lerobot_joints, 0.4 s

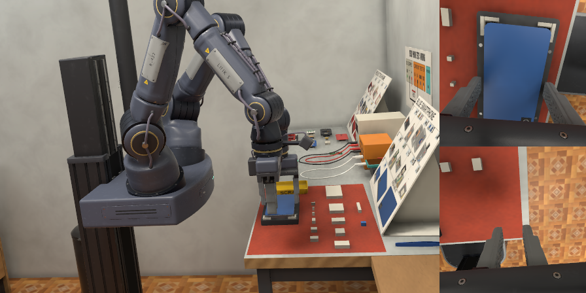R joints -19 27 -46 113 1 39 -24, 389 -335 891, 0 0 -100, 0 -100 0, 24. L joints -48 60 -11 95 -10 39 139, 389 -90 822, 0 0 -100, -100 0 0, 79. Torso joints 506. Base. Camera 486 -1441 1286, -18 96 -22, 98 16 -10
{"right_j1.pos": -19.2, "right_j2.pos": 27.0, "right_j3.pos": -46.2, "right_j4.pos": 113.4, "right_j5.pos": 1.5, "right_j6.pos": 39.1, "right_j7.pos": -23.5, "right_grip.pos": 22, "left_j1.pos": -47.5, "left_j2.pos": 60.0, "left_j3.pos": -10.8, "left_j4.pos": 95.4, "left_j5.pos": -9.7, "left_j6.pos": 38.6, "left_j7.pos": 139.4, "left_grip.pos": 72, "t1.pos": 505.7, "forward.pos": 0.0, "left.pos": 0.0, "turn_left.pos": 0.0}

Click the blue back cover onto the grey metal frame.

{"right_j1.pos": -19.2, "right_j2.pos": 27.0, "right_j3.pos": -46.2, "right_j4.pos": 113.4, "right_j5.pos": 1.5, "right_j6.pos": 39.1, "right_j7.pos": -23.5, "right_grip.pos": 22, "left_j1.pos": -46.9, "left_j2.pos": 59.2, "left_j3.pos": -11.1, "left_j4.pos": 97.0, "left_j5.pos": -9.9, "left_j6.pos": 37.8, "left_j7.pos": 138.7, "left_grip.pos": 37, "t1.pos": 505.7, "forward.pos": 0.0, "left.pos": 0.1, "turn_left.pos": 0.0}
